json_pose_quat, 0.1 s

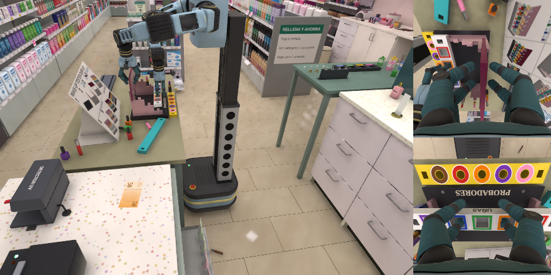R 310 46 992, 0 -1 -100, 0 100 -1, 54, tips 19 -35 131, 19 35 131, -19 40 131, -19 -40 132. L 454 146 1114, 0 -13 -99, 100 0 0, 22, tips 18 20 130, 19 -19 131, -19 -19 131, -19 19 131. Base. Camera 285 1383 1610, -15 -80 -58, -99 17 3
{"right": {"position": [0.310, 0.046, 0.992], "rotation": [0.000, -0.002, -1.000, 0.004], "gripper": 0.054, "thumb": [0.019, -0.035, 0.131], "index": [0.019, 0.035, 0.131], "middle": [-0.019, 0.040, 0.131], "ring": [-0.019, -0.040, 0.132]}, "left": {"position": [0.454, 0.146, 1.114], "rotation": [0.047, 0.707, 0.704, -0.046], "gripper": 0.022, "thumb": [0.018, 0.020, 0.130], "index": [0.019, -0.019, 0.131], "middle": [-0.019, -0.019, 0.131], "ring": [-0.019, 0.019, 0.131]}, "base": [0.000, 0.000, 0.000]}

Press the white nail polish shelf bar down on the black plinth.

{"right": {"position": [0.311, 0.046, 0.994], "rotation": [0.000, -0.002, -1.000, 0.006], "middle": [-0.019, -0.004, 0.118], "ring": [-0.019, 0.004, 0.118]}, "left": {"position": [0.455, 0.143, 1.114], "rotation": [0.046, 0.706, 0.706, -0.044], "gripper": 0.024, "thumb": [0.018, 0.020, 0.131], "middle": [-0.019, -0.021, 0.131], "ring": [-0.019, 0.020, 0.131]}}
